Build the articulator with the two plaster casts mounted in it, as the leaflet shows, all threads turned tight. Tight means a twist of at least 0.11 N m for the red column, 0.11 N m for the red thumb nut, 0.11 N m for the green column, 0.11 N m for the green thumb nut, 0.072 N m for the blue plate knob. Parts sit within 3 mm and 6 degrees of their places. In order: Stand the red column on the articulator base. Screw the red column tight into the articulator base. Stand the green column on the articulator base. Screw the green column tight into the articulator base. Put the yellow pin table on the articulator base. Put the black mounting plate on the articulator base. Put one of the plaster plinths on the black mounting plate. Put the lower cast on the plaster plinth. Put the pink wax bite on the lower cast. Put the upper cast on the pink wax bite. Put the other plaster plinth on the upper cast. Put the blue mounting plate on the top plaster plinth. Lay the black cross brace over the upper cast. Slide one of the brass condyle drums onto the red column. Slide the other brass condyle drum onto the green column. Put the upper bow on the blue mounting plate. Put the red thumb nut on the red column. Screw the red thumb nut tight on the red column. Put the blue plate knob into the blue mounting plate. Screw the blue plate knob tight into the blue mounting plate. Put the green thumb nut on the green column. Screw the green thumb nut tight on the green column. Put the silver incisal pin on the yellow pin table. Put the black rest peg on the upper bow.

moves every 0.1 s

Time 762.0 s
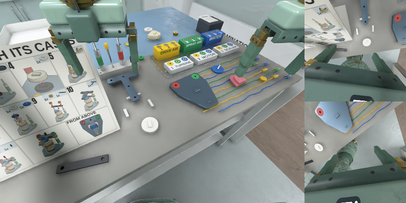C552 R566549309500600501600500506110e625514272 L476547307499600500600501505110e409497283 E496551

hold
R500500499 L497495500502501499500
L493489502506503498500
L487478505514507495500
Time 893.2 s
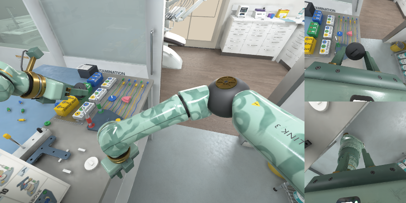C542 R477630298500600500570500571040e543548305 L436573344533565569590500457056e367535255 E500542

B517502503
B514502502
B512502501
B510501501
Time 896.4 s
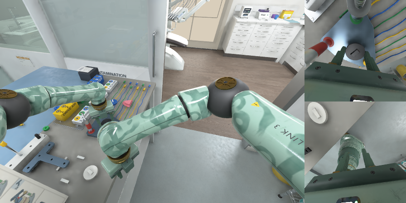C542 R476630298500600500570500571040e543548305 L439642363500600500589500545056e415555303 E500542

hold
hold
hold
hold
L500503500500503500500
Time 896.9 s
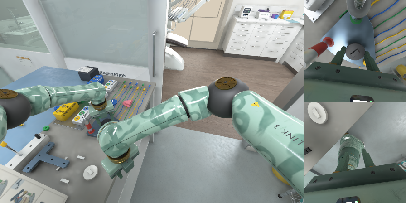C542 R477630298500600500570500571040e543548305 L439643363500600500589500545056e415555303 E500542

L499506501500506500500
L500508501500505500500
L500508500
L500506500500501500500
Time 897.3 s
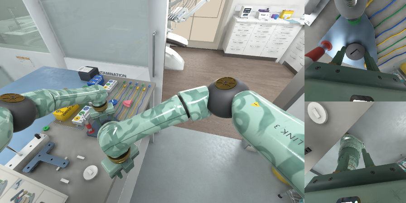C542 R476630298500600500570500571040e543548305 L439646363500600500592500539056e417558303 E500542

L500503500
hold
hold
L500500499500500500514
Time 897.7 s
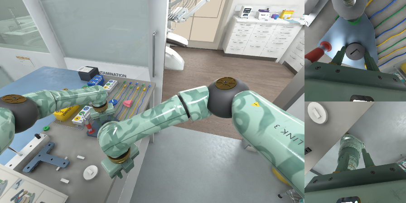C542 R476630298500600500570500571040e543548305 L439647363500600500592500539058e418559303 E500542

hold
hold
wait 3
R506495502 L500490500e496490501
R513488505 L501478500e492482502
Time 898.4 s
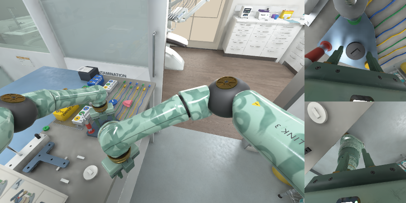C542 R478629298500600500570500571040e545547306 L439645363500600500592500539070e417557303 E500542

R524479510 L502462499500504500500e486472499
R533472514 L503447497500508500522e482463496
R538468516 L504439494500510500500
R541466517 L505436493500512500500
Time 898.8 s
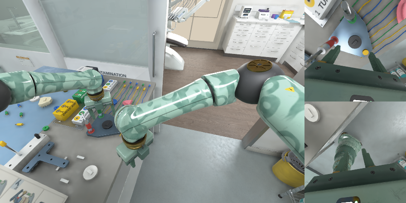C542 R491617304499600500570500571040e559538308 L440624362500600500596500530092e410542302 E500542

R540466517 L505437493499513500500
R540466518 L505436493499513500500
R540466518 L505436493499513500500e495466491
R541465518 L506436493500513500500e499465492
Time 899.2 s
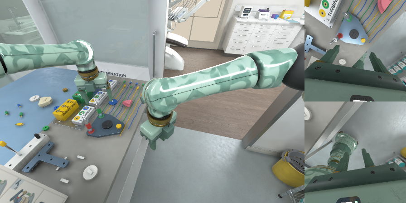C542 R509602312499600500570500571040e578528305 L442596359500600500599500510092e405527298 E500542

R541466517 L505443493500511500500
R541466518 L504450494499508500500
R540466518 L503465496499505500500
R539466518 L502479498499503500500
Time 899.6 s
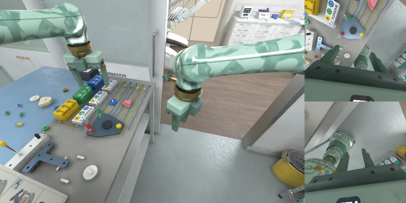C542 R526587320499600500570500571040e595520297 L444575357500600500600500498092e405516295 E500542

R536469516 L501491499
R531473514 L500497500
R522481510
R513489506
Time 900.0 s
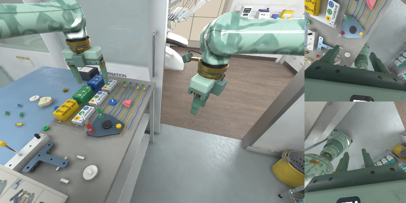C542 R540576326499600500570501571040e603516291 L444572357500600500600500496092e406515295 E500542

R506495502
hold
hold
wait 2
R500499500 B498500500
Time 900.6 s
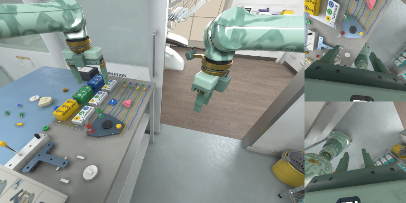C542 R541575326500600500570500571040e604516290 L444573357500600500600500496092e406515295 E500542

B491500499
B480499497
B470499496
B461498495
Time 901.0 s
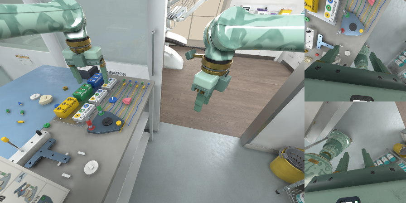C542 R541575326500600500570500571040e604516289 L444573356500600499600500497092e406515295 E500542

B452498493
B446498492
B441498492
B438498491
